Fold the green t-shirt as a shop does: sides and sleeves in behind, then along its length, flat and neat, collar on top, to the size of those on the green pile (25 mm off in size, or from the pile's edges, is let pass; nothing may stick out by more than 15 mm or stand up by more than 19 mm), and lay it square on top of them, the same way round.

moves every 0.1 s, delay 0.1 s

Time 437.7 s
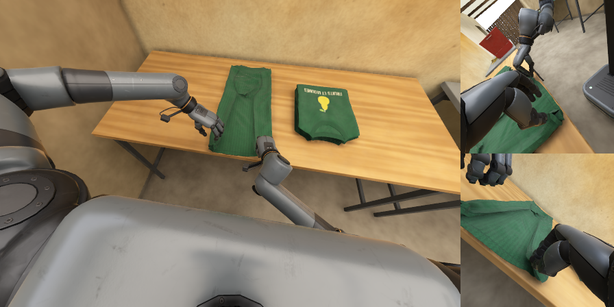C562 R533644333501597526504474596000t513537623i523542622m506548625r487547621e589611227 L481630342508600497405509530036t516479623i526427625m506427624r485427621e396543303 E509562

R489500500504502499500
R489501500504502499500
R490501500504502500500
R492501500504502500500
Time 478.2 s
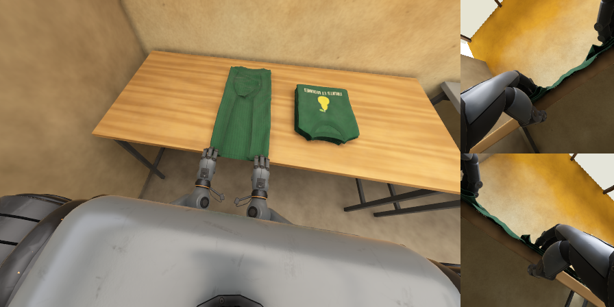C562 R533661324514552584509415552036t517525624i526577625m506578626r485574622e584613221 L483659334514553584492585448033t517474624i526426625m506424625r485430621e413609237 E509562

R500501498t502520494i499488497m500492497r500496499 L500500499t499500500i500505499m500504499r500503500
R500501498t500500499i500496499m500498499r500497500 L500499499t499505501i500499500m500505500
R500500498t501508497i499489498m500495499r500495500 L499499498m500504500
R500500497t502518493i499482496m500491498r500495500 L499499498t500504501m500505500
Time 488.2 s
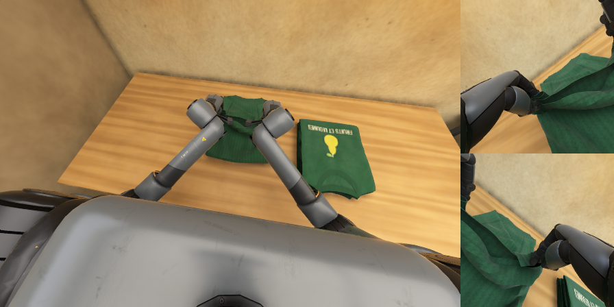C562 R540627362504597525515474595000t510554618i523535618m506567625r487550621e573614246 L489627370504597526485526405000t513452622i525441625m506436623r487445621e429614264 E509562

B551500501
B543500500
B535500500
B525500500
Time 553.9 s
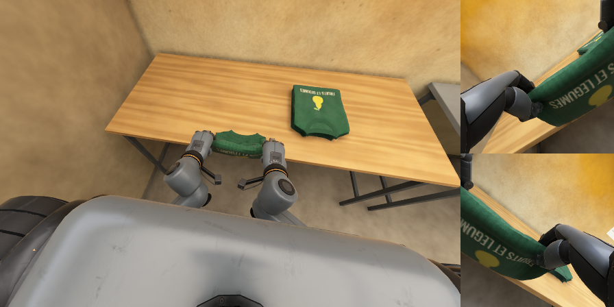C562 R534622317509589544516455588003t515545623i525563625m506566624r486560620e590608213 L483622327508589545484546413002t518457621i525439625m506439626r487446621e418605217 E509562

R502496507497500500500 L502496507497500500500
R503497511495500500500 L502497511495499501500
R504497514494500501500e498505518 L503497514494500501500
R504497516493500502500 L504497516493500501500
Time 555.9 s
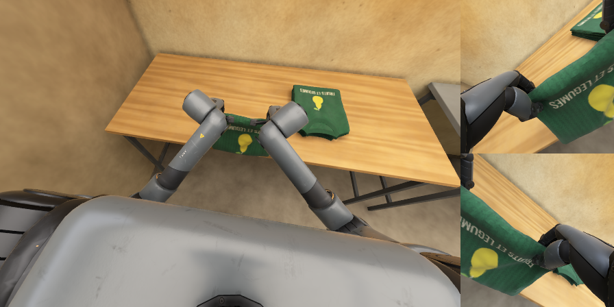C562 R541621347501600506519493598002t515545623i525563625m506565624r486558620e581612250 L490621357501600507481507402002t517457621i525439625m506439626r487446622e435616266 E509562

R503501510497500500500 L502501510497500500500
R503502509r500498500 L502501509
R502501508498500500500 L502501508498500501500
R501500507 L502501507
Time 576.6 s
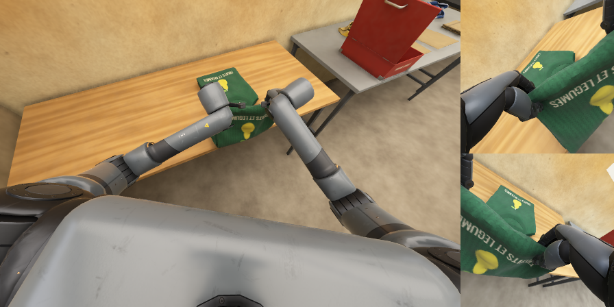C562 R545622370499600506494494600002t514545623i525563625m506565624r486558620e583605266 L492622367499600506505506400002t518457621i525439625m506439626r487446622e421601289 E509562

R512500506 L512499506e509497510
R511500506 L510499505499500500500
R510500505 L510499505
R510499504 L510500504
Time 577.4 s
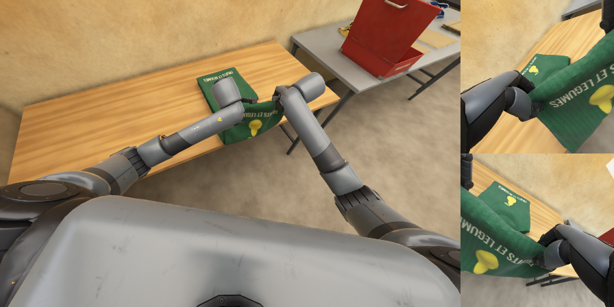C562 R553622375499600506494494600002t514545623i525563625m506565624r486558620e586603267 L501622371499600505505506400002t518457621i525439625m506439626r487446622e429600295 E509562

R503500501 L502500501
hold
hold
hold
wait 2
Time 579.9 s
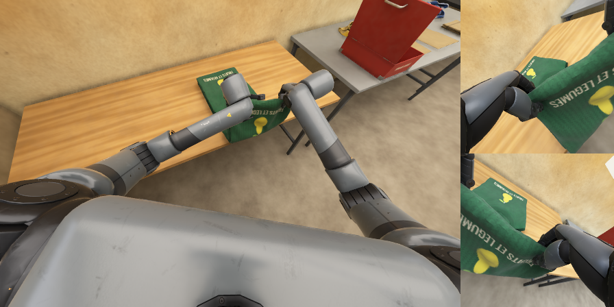C562 R560622378500600506493494600002t514545623i525563625m506565624r486558620e588601268 L508622374500600505507505400002t518457621i525439625m506439626r487446622e435598299 E509562

R500500500499500500500
hold
hold
hold
R499499502500499500500 L499500499500499500500
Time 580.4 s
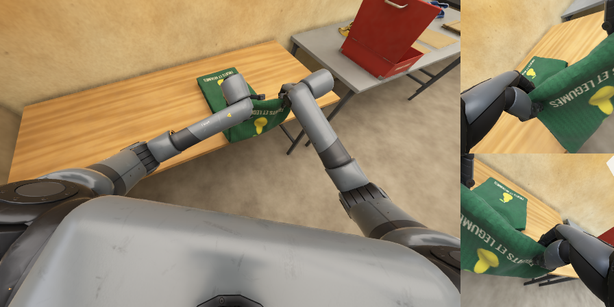C562 R560622378500600505493495600002t514545623i525563625m506565624r486558620e588601269 L508622375500600505507505400002t518457621i525439625m506439626r487446622e435598299 E509562

R499499504 L499500499500498500500
R498500505499497500500 L498500499499497500500
R497500506499496500500 L498500499499496500500
R497500508499495500500 L498500498499495500500
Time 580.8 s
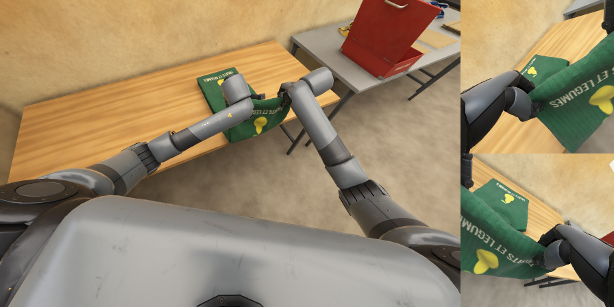C562 R559622379500600504490496599002t514545623i525563625m506565624r486558620e588600270 L507622374500600504510504401002t518457621i525439625m506439626r487446622e436599299 E509562

R496500508499494500500 L498500498499495500500
R496500509499494499500 L497500499499494500500
R496499510499494499500 L497500499499494500500
R495500511499494500500 L497500499498494500500
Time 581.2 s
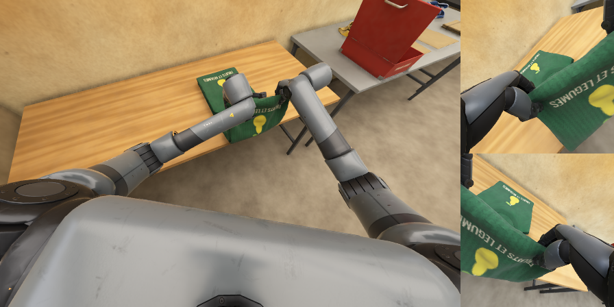C562 R558622383500600502482498598002t514545623i525563625m506565624r486558620e587597274 L506622374500600503519503402002t518457621i525439625m506439626r487446622e437599299 E509562

R494500511498494500500 L497500500498494500500
R494500512498494500500 L497500501498494500500
R494500512499494499500 L497500501499494500500
R494500511499494499500 L497500502499494500500
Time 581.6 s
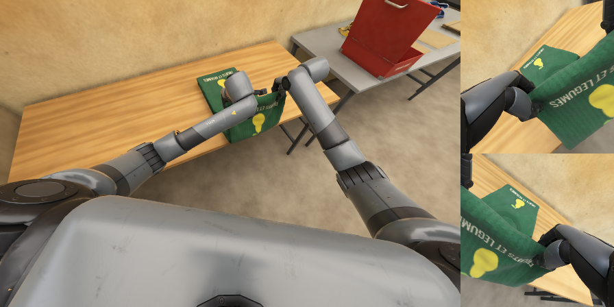C562 R555622388500600499473501596002t514545623i525563625m506565624r486558620e585593280 L505622374500600500528500404002t518457621i525439625m506439626r487446622e440599299 E509562

R493500511498495500500 L496500503498495499500
R493500511498496500500 L496500503498496499500
R493501511499496499500 L496501504498496499500
R494501511499496499500 L496501505498496500500
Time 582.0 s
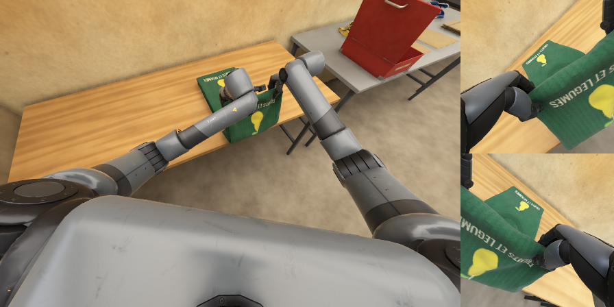C562 R552623393501600497465503594002t514545623i525563625m506565624r486557620e582589286 L503623375501600497535497406002t517457621i525439625m506439626r487446622e441599299 E509562

R494501511498496499500 L496501505498496500500
R494501511498497499500 L496501505499497499500
R494501511498497499500 L496502505499497499500
R493501510 L495502505498497499500e499496504
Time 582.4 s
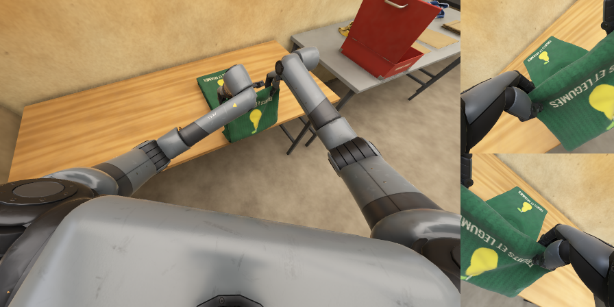C562 R550624398503600494461507592002t515545623i525563625m506565624r486557620e578584292 L501623377502600495540494408002t517457621i525439625m506439626r487446622e443599300 E509562

R494501509499498499500 L496502506498498499500
R495502508499498499500 L496502506499499499500
R496501508499498499500 L497501506499499499500
R497501507499499499500 L496501505
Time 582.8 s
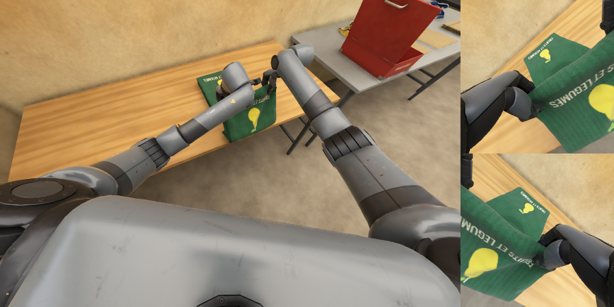C562 R547625402504600492458509590002t515545623i525563625m506565624r486557620e573579297 L500625380504600492542492410002t517457621i525439625m506439626r487446622e443597301 E509562

R496501506 L497501504499499500500
R497501505499500499500 L497501504499499500500
R498500504 L498501503
hold
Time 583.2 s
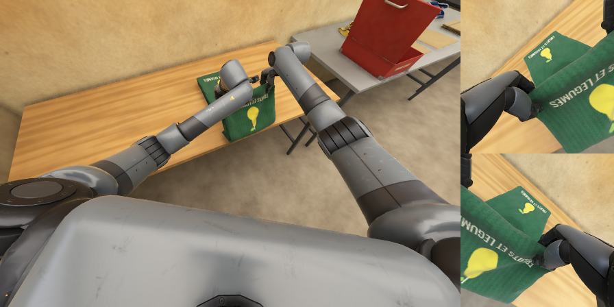C562 R546625405505599490457511590002t515545623i525563625m506565624r486557620e568575300 L498625382504599491543490410002t517457621i525439625m506439626r487446622e443596302 E509562

R500500500500499500500
L500499500
hold
hold
hold
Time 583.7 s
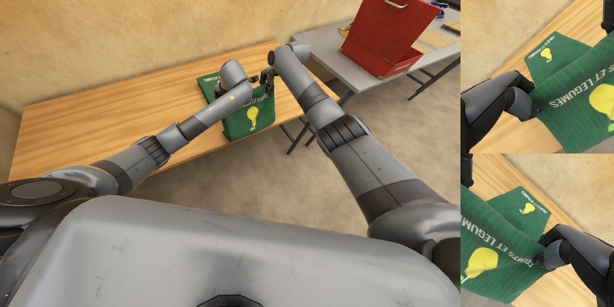C562 R545625405505599490456511589002t515545623i525563625m506565624r486557620e567574301 L498625382504600491543490410002t517457621i525439625m506439626r487446622e443596302 E509562

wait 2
L500500499499500499500
R501499498 L501500498 B501500500
R501500497 L501500497500500500500 B502500501
R501500496 L501500496 B504500501
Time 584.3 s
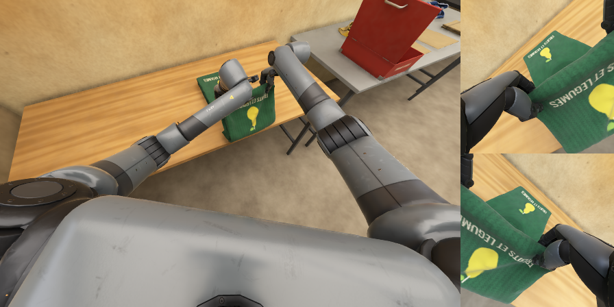C562 R546625404505599490456511589002t515545623i525563625m506565624r486557620e568574300 L499625382505599490543489411002t517457621i525439625m506439626r487446622e443597302 E509562

R500499496 L500500496 B505500502
R500500495 L500500495 B506500503
R500501492499501500500 L500500493 B507500504
R501500491 L501499492 B508500505
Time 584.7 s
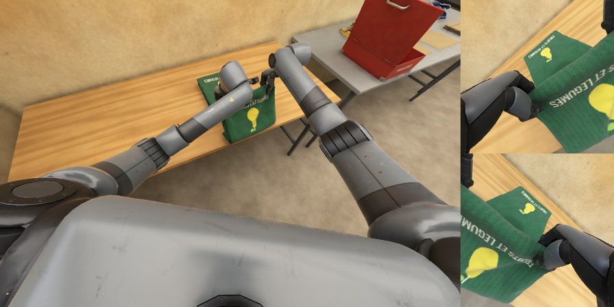C562 R546625402505599490457511589002t515545623i525563625m506565624r486557620e570577298 L499625379505599491543489411002t517457621i525439625m506439626r487446622e443597301 E509562

R502500490 L501499491500501500500 B509500505
R503499489500500500500 L503500490 B510500505
R504500488500501500500 L503501489 B510500505
R505500487 L504500489500501500500 B511500506
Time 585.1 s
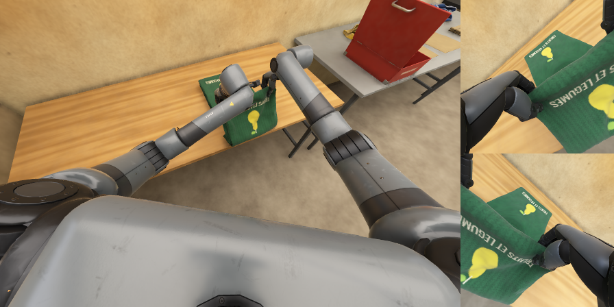C562 R547625398505599490458511590002t515545623i525563625m506565624r486557620e574581294 L499625375505599491542490410002t517457621i525439625m506439626r487446622e442599299 E509562

R504500485500501500500 L504499488 B513500506
R504500485 L504499487499501500500 B514500506
R505501485499501500500 L504500487499501500500 B514500507
R505500484e514508487 L505500486500502500500 B514500507
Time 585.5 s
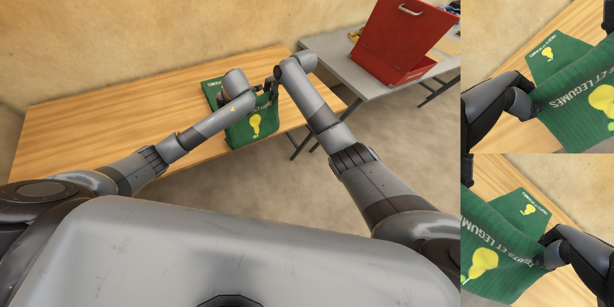C562 R549625391505599490459511591002t515545623i525563625m506565624r486557620e579586289 L501625370504599490541489410002t517457621i525439625m506439626r487446622e442601297 E509562

R505499482500501500500 L504500484 B515500507
R506499481 L504500484500501500500 B516500507
R506500482499501500500 L505499484500502500500 B516500508
R506501482499502500500 L505500484 B516500508
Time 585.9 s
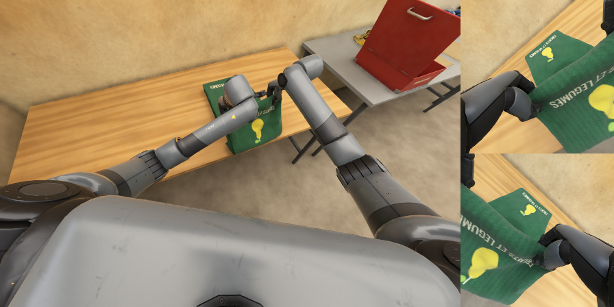C562 R551625384505599491461510591002t515545623i525563625m506565624r486557620e585591283 L503625363504599491539490409002t517457621i525439625m506439626r487446622e441603294 E509562

R505500481 L504500484499501500500e497502495 B516500508
R505499480500501500500 L504500483500502500500 B517500508
R506499480499501500500 L504500483 B517500508
R506500481499502500500 L505500483500501500500 B517500508
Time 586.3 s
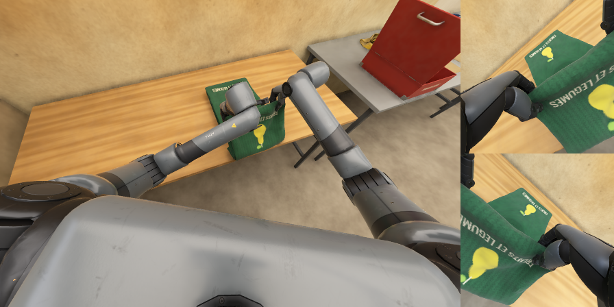C562 R554625375505599490463511592002t515545623i525563625m506565624r486557620e589595275 L505626356504599490537490408002t517457621i525439625m506439626r487446622e440605291 E509562

R506501481 L506499484499502500500 B517500508
R505500481500501500500 L505500483 B517500508
R505499481500502500500 L504500483500501500500 B516500508
R505499481 L504500484500502500500 B516500508
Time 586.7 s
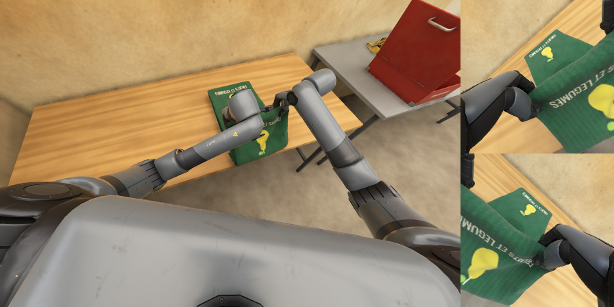C562 R556625367504599490466511593002t515545623i525563625m506565624r486557620e593598268 L507626348504599490535489407002t517457621i525439625m506439626r487446622e440607288 E509562

R505500481499501500500 L504499484 B515500508
R506500482499501500500 L504500485500501500500 B515500507
R505500483499501500500 L505500486500501500500 B514500507
R505500484500501500500 L505500486500502500500 B514500506
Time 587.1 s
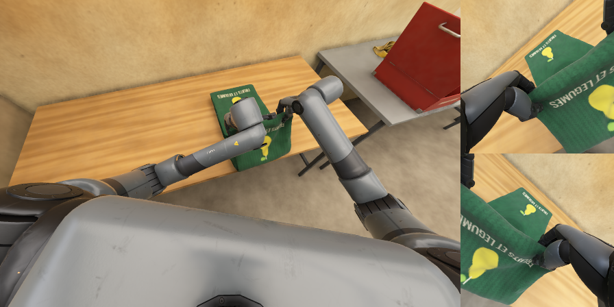C562 R559625359504599490468511594002t515545623i525563625m506565624r486557620e596600261 L509625342504599490533489406002t517457621i525439625m506439626r487446622e440608285 E509562

R505500484500502500500 L504499486 B513500506
R504500485 L503499487500501500500 B512500506
R503500486499501500500 L503500488500501500500 B511500506
R503499487 L503500489500501500500e498501499 B511500505
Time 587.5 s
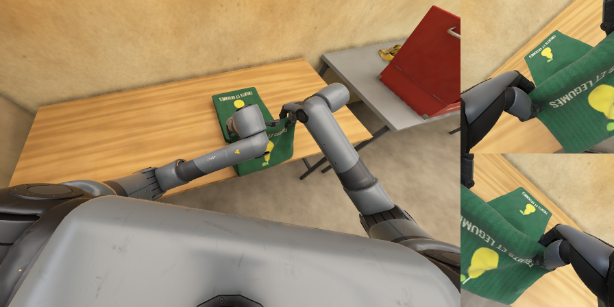C562 R561625352504599490470511595002t515545623i525563625m506565624r486557620e598602254 L511625336503599490531489405002t517457621i525439625m506439626r487446622e440610283 E509562

R503500488500501500500 L503500490500501500500 B510500504
R504500490 L503500491500501500500 B509500504
R503499491500501500500 L502499492499501500500 B508500504
R502499491 L502499493499501500500 B506500503
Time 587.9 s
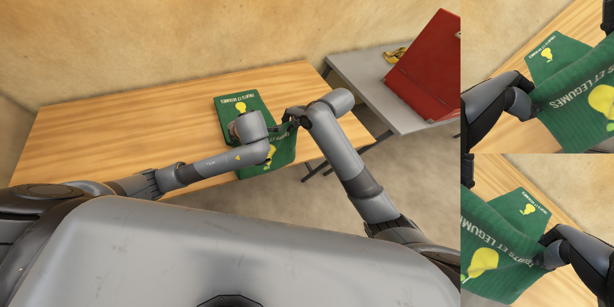C562 R562625347504599490471511595002t515545623i525563625m506565624r486557620e599602249 L512625332503599490529490405002t517457621i525439625m506439626r487446622e440610282 E509562

R502500493 L502500494500501500500 B505500502
R502500494499501500500 L501500495 B504500502
R502500495 L501500497 B503500501
R502500497500500500500 L501500498500501500500 B502500501
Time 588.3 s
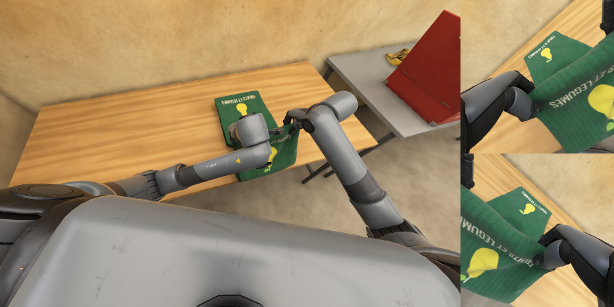C562 R563625344503599489473511596002t515545623i525563625m506565624r486557620e600603247 L513625329503599490528489405002t517457621i525439625m506439626r487446622e440611282 E509562

hold
R501499499 L501499499
hold
hold
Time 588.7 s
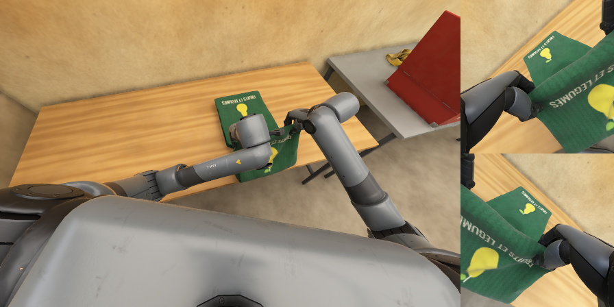C562 R564625343503599489472511595002t515545623i525563625m506565624r486557620e600603246 L513625329503599490527489404002t517457621i525439625m506439626r487446622e440611282 E509562

R501500500
hold
L500500500
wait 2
R499500502 L499500502
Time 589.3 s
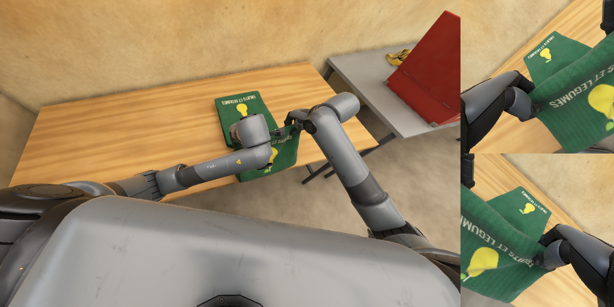C562 R564625343503599489472511595002t515545623i525563625m506565624r486557620e600603246 L513625329503599490527489404002t517457621i525439625m506439626r487446622e440611282 E509562

R499501504 L499501504499500500500
R499502505499500500500 L498502505
R498502506 L498502506499500499500
R498502506499500499500 L498502507499500499500
